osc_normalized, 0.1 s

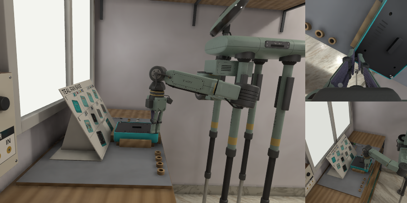R 537 275 854, 2 2 -100, 51 -86 0, 7. Base. Camera 600 1152 1144, -5 -98 -19, -100 4 6

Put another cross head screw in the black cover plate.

[0.000, -0.004, 0.000, 0.001, -0.004, -0.312, 1.00, 0.000, 0.000, 0.000]
